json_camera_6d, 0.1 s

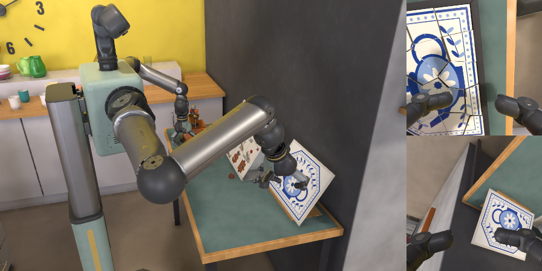R 253 146 967, 38 65 65, -77 -16 62, 41, tips 0 -30 130, 23 100 132, 0 28 131, -23 102 129. L -104 55 1782, 4 93 38, -100 7 -6, 43, tips 0 30 130, 23 -102 129, 0 -30 132, -23 -102 130. Base. Camera 903, -3 -90 -44
{"right": {"position": [0.253, 0.146, 0.967], "rotation": [-0.510, 0.739, -0.440, -0.769, -0.163, 0.618], "gripper": 0.041, "thumb": [0.000, -0.030, 0.130], "index": [0.023, 0.100, 0.132], "middle": [0.000, 0.028, 0.131], "ring": [-0.023, 0.102, 0.129]}, "left": {"position": [-0.104, 0.055, 1.782], "rotation": [0.082, 0.371, -0.925, -0.996, 0.071, -0.060], "gripper": 0.043, "thumb": [0.000, 0.030, 0.130], "index": [0.023, -0.102, 0.129], "middle": [0.000, -0.030, 0.132], "ring": [-0.023, -0.102, 0.130]}, "base": [0.000, 0.000, 0.000]}

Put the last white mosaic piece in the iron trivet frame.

{"right": {"position": [0.254, 0.147, 0.967], "rotation": [-0.510, 0.739, -0.440, -0.769, -0.164, 0.617], "gripper": 0.041, "thumb": [0.000, -0.030, 0.130], "index": [0.023, 0.103, 0.128], "middle": [0.000, 0.028, 0.131], "ring": [-0.023, 0.103, 0.129]}, "left": {"position": [-0.103, 0.035, 1.722], "rotation": [-0.092, 0.395, -0.914, -0.995, 0.004, 0.102], "gripper": 0.063, "thumb": [0.000, 0.042, 0.141], "index": [0.023, -0.102, 0.128], "middle": [0.000, -0.041, 0.143], "ring": [-0.023, -0.102, 0.128]}, "base": [0.000, 0.000, 0.000]}
